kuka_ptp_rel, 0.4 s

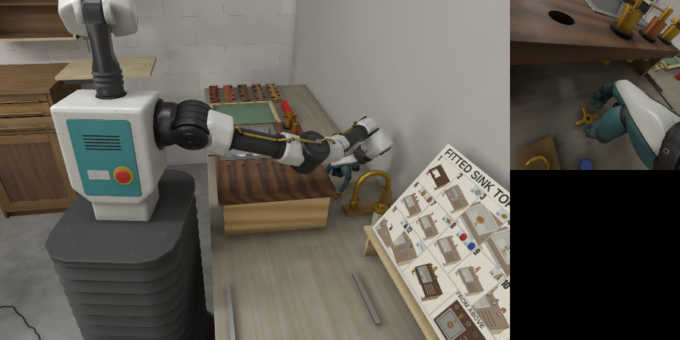R joints 26 66 44 94 -103 -87, 298 -624 42, -18 13 -97, 59 81 0, 39, tips 15 20 124, 24 74 126, 6 74 125, -10 40 66, -22 39 59. Torso joints 315. Base. Camera -778 -360 786, 84 2 -54, 3 -100 1

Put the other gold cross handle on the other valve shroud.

PTP_REL {A1 4.37, A2 -2.92, A3 -5.90, A4 -5.76, A5 -0.17, A6 -4.04}
GRIP(39.9)
